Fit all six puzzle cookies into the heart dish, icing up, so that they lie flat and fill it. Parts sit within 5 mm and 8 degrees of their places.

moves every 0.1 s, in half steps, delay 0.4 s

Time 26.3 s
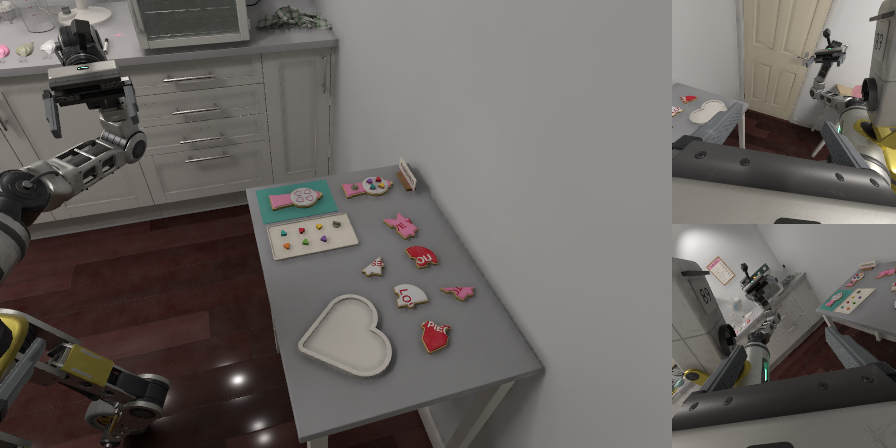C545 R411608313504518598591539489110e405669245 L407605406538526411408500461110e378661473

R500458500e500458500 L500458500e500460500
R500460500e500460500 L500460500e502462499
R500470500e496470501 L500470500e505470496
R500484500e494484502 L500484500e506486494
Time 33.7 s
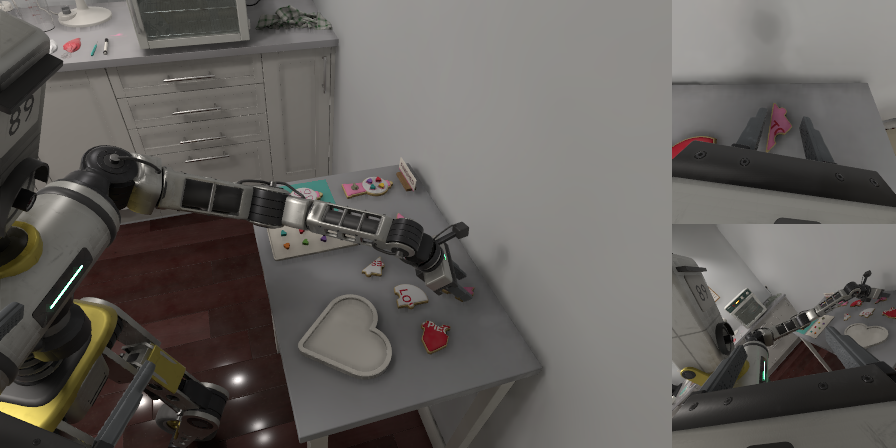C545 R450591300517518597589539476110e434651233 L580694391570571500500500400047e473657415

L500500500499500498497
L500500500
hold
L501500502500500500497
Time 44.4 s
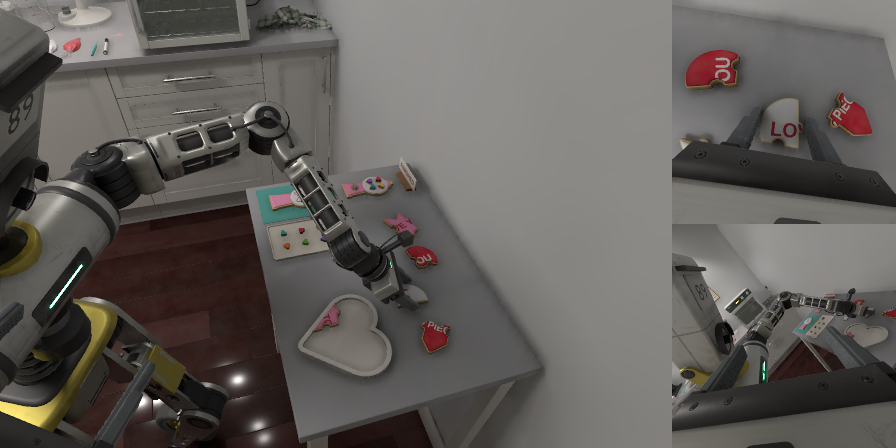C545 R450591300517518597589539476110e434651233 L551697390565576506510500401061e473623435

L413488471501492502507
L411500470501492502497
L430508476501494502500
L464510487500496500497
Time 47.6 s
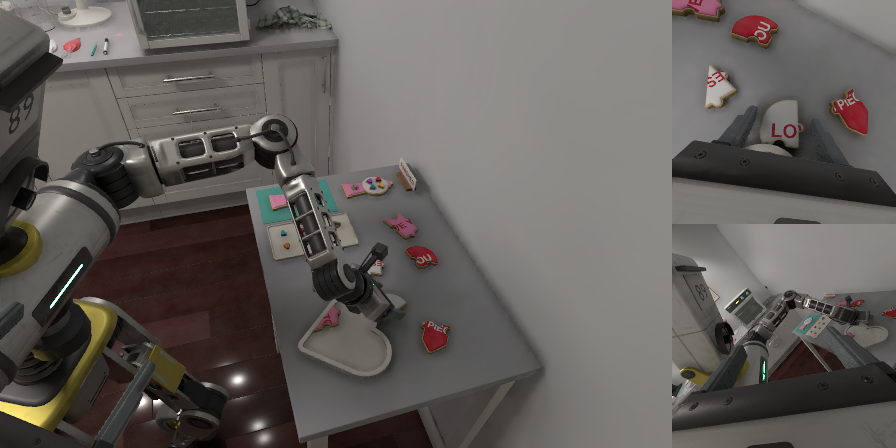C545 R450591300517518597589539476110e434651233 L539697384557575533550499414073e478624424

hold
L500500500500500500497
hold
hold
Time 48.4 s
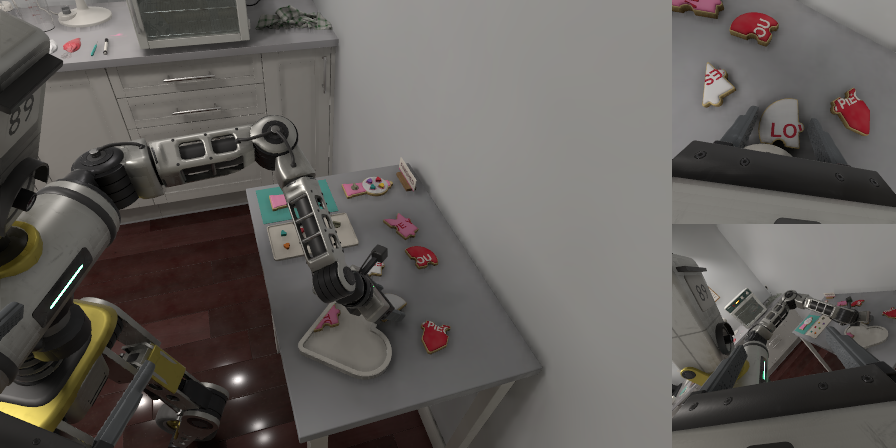C545 R450591300517518597589539476110e434651233 L539698384557575533550499414070e478624423

L500500500500500500497
hold
L500500500500500500497
hold
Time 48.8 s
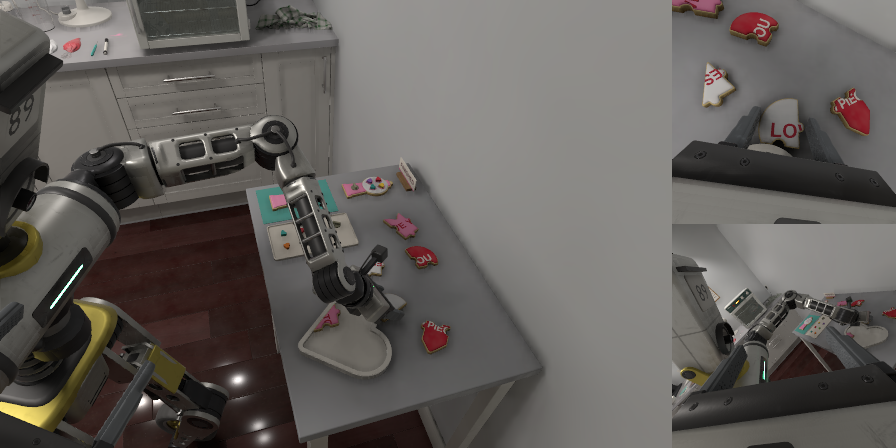C545 R450591300517518597589539476110e434651233 L539698384557575533550499414064e478624423

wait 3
L498488501500502500500
L496472499
L482452496500510500500
L465442491500520500500
L447456487500528500497
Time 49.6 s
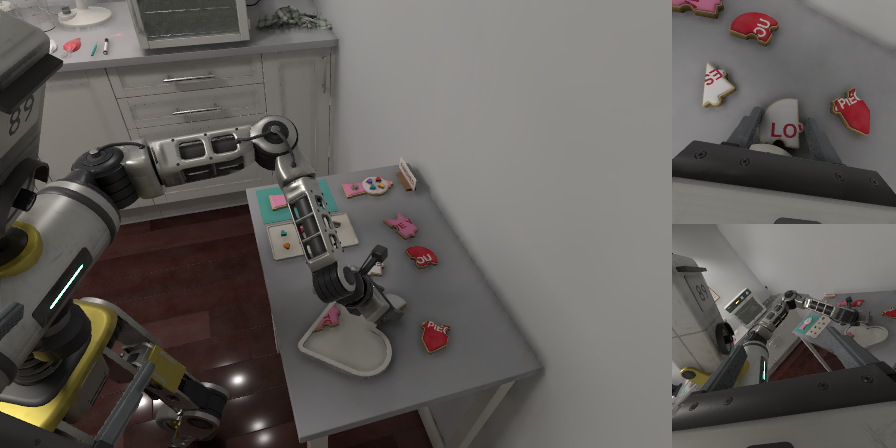C545 R450591300517518597589539476110e434651233 L539698384557575533550499414061e478624423

L439480483500532500500
L451498488501526502500
L477502495501512502497
hold
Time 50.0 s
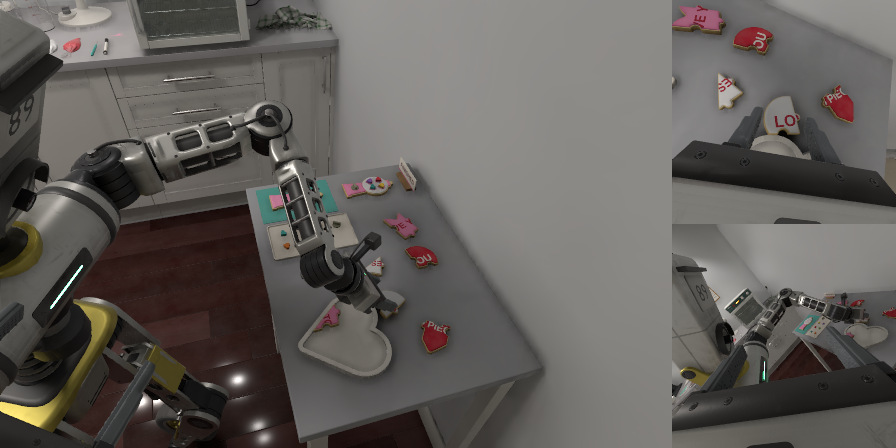C545 R450591300517518597589539476110e434651233 L533688383560575526541499409059e476619428

L500502500500500500500
hold
hold
L507500502500496500525
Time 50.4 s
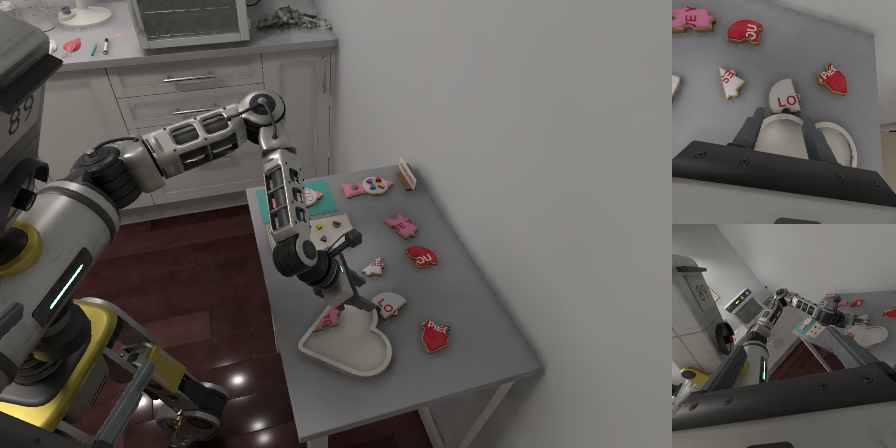C545 R450591300517518597589539477110e434651233 L525687380563576517527500404053e472617435

L514500504500492500500
L525502506500486500500
L537504508500480500500
L541508509500478500500
L535514509500478500500
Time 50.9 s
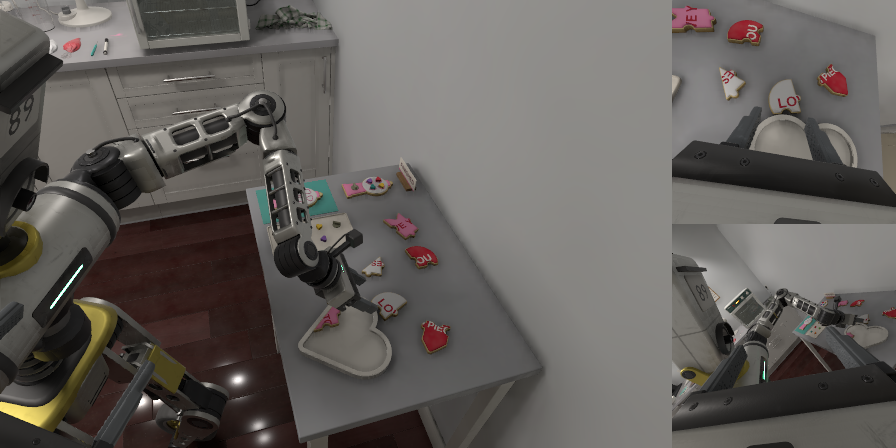C545 R450591300517518597589539476110e434651233 L526687381563575518529499404076e472618435

L525520506500484500500
L516520503500490500500
L507516502
L503508501
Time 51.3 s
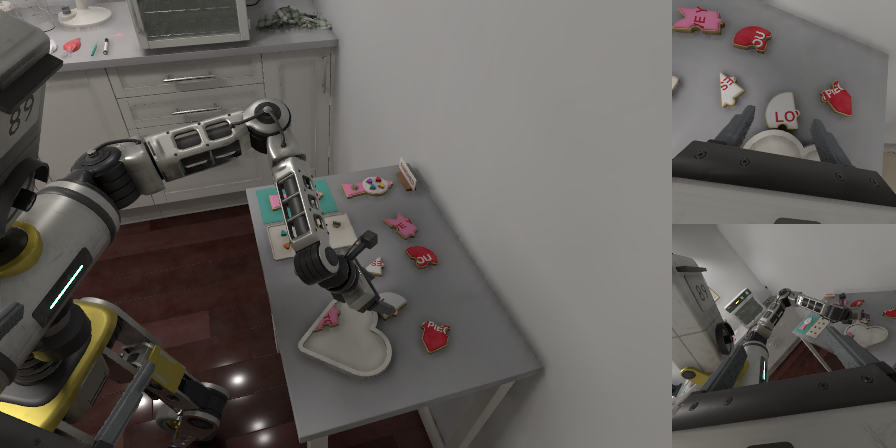C545 R450591300518518597589539476110e434651233 L533688383559576527542500409078e475619430

hold
hold
hold
L506504504500498500497
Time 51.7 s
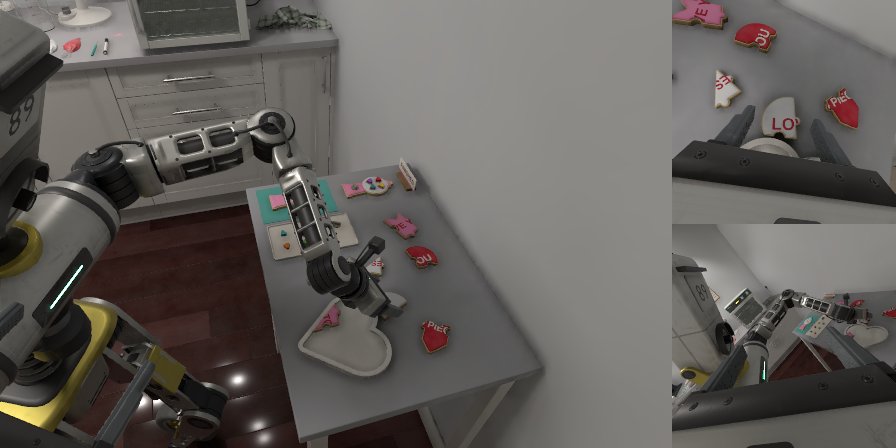C545 R450591300518518597589539476110e434651233 L536692383557576531548500412078e477622426

L513510508500494500500
L513520508500494500497
L508528506
L503526503
L502518499
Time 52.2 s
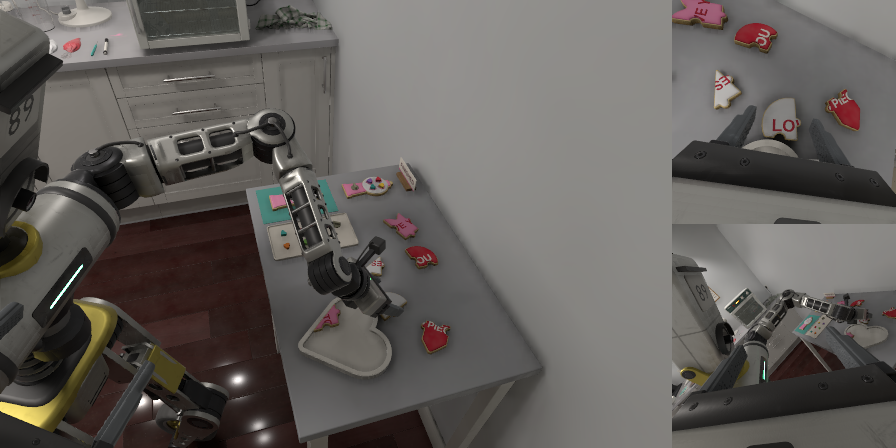C545 R450591300517518597589539476110e434651233 L537693384557576532549500413075e477622426

L502510499
hold
hold
L499500498500498500497
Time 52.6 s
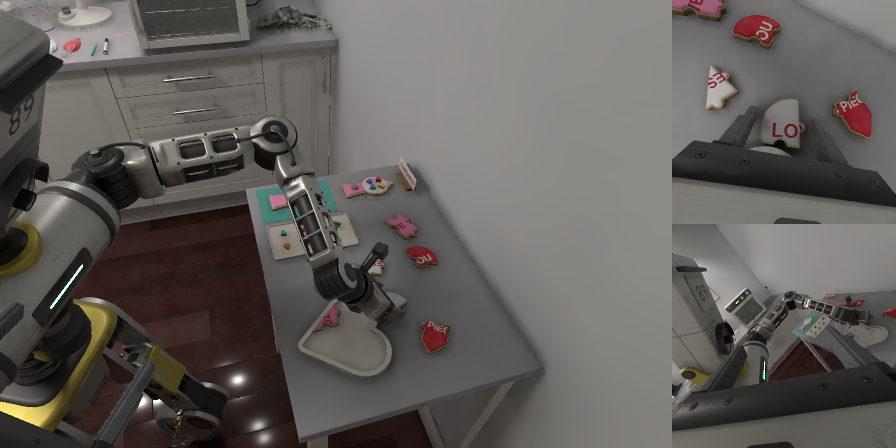C545 R450591300517518597589539476110e434651233 L539698385556576533551500414072e478625425

hold
L500500500500500500497
hold
L499500503500500500497
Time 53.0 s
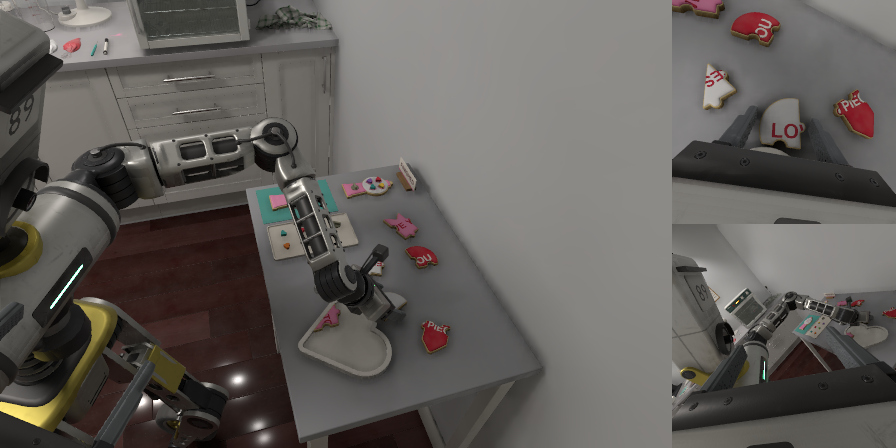C545 R450591300517518597589539476110e434651233 L539699385557576533551500414070e478626424

Le501494497
L500500500500500500497
hold
L500500500500500500497
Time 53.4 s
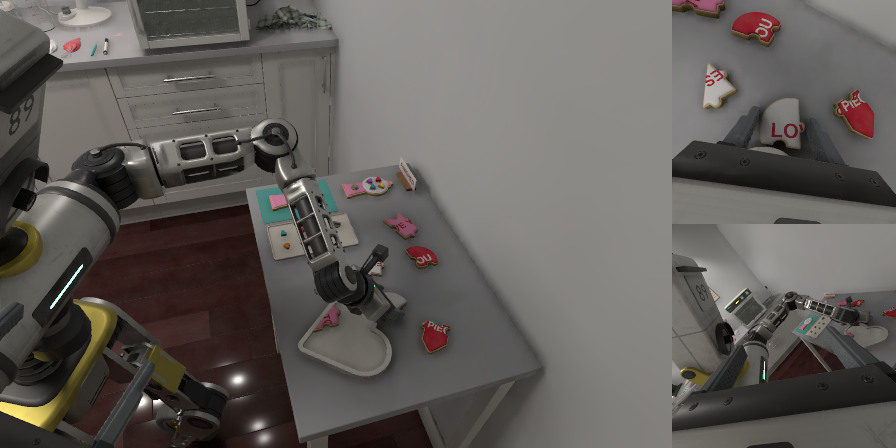C545 R450591300517518597589539476110e434651233 L539699385556576533551500414063e478626424

hold
L500500500500500500497
L500500500500500500497
L500500500500500500497
L500498500500500500497
L500492500
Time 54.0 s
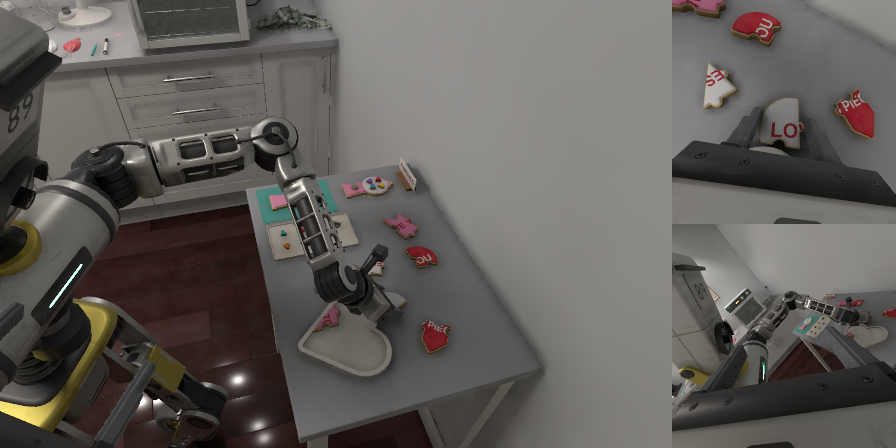C545 R450591300517518597589539476110e434651233 L539699385556576533551500414061e478625424

L502484499500500500497
L503474501
L503466501
L501470502
L500478500
L500488500
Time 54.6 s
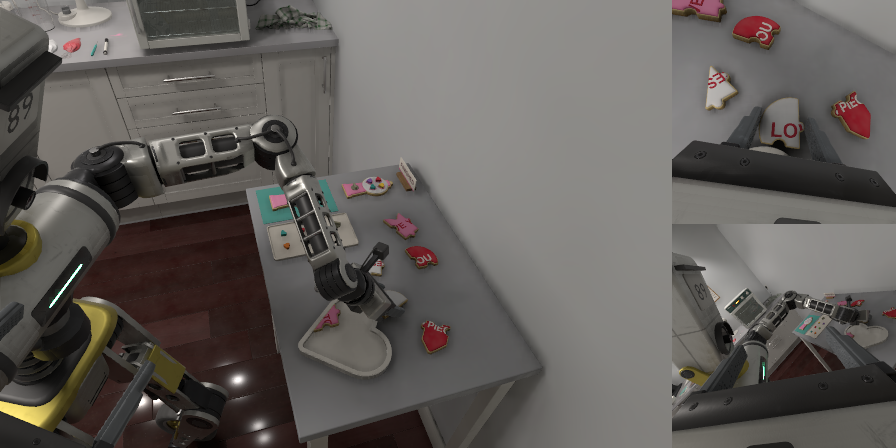C545 R450591300517518597589539476110e434651233 L539696385556576533551500414061e478624424

hold
hold
L496490499500502500500
L488482496500506500500
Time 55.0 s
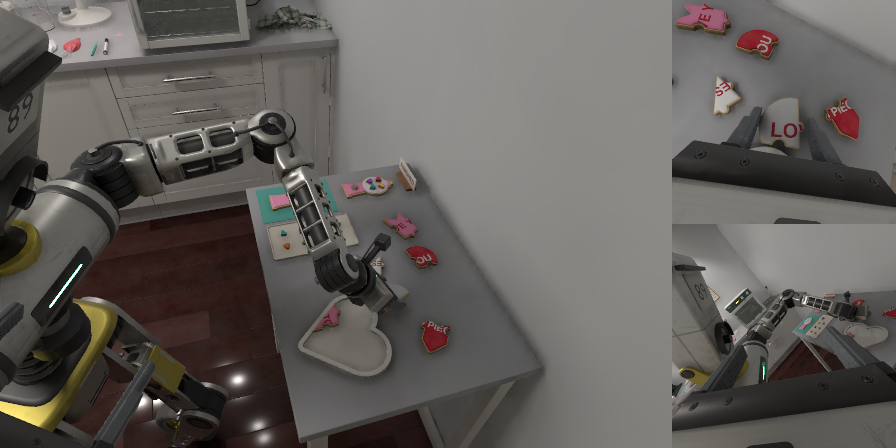C545 R450591300517518597589539476110e434651233 L539691385556576533551500414061e477622426

L471478491500516500500
L455482486500524500500
L445490483500530500500e480484534
L440500481501532502500e480490534
L445510483501530502500e483498529
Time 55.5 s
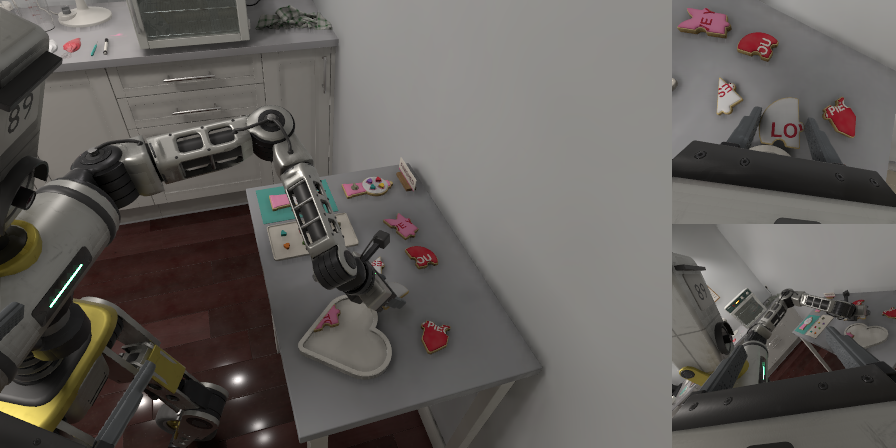C545 R450591300517518597589539476110e434651233 L538689385557576532549500413061e476620427

L452518485498526501500e486504522
L467526490500518500500
L483526493501510502500
L493520498
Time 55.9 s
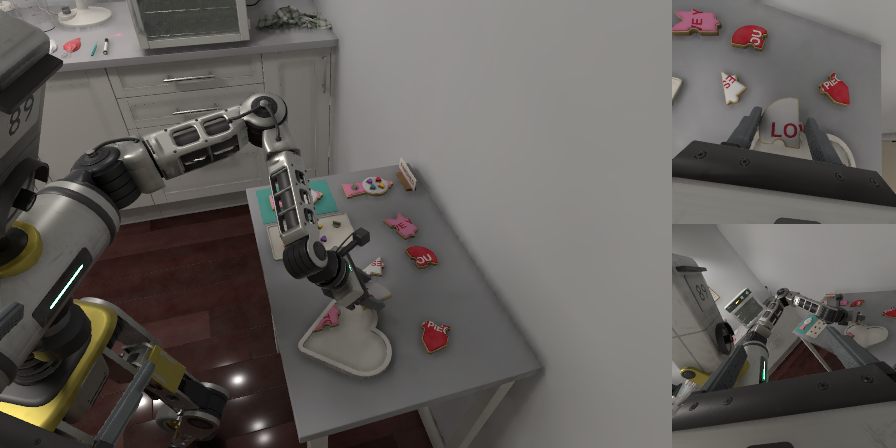C545 R450591300517518597589539477110e434651233 L527686381562576520530500405061e473618434

L498510501
L500504500
L500502500
hold
